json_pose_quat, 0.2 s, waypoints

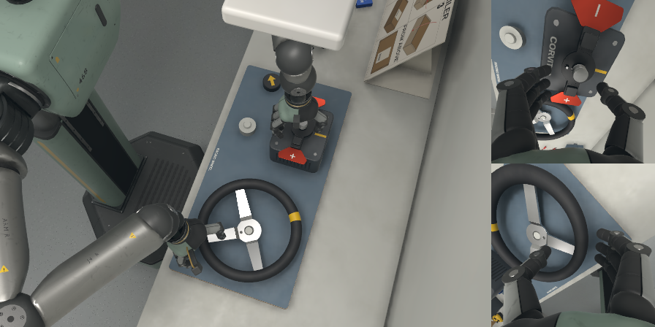R 429 -246 101, 25 9 -96, -66 -71 -24, 71, tips 0 -45 145, 23 44 147, 0 44 147, -23 43 146. L 558 98 157, 6 1 -100, 98 21 6, 74, tips 0 48 145, 23 -41 147, 0 -45 147, -23 -43 146. Base. Camera 657 -437 1283, -16 33 -93, 94 32 -5
{"right": {"position": [0.429, -0.246, 0.101], "rotation": [0.091, -0.919, 0.370, -0.102], "gripper": 0.071, "thumb": [0.000, -0.045, 0.145], "index": [0.023, 0.044, 0.147], "middle": [0.000, 0.044, 0.147], "ring": [-0.023, 0.043, 0.146]}, "left": {"position": [0.558, 0.098, 0.157], "rotation": [0.021, 0.629, 0.777, 0.021], "gripper": 0.074, "thumb": [0.000, 0.048, 0.145], "index": [0.023, -0.041, 0.147], "middle": [0.000, -0.045, 0.147], "ring": [-0.023, -0.043, 0.146]}, "base": [0.000, 0.000, 0.000]}

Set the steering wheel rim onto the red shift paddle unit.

{"right": {"position": [0.447, -0.278, 0.099], "rotation": [0.113, -0.961, 0.226, -0.108], "gripper": 0.072, "ring": [-0.023, 0.044, 0.147]}, "left": {"position": [0.540, 0.004, 0.152], "rotation": [0.074, 0.439, 0.892, 0.079], "gripper": 0.072, "thumb": [0.000, 0.047, 0.145], "index": [0.023, -0.044, 0.147], "middle": [0.000, -0.044, 0.147], "ring": [-0.023, -0.044, 0.147]}}
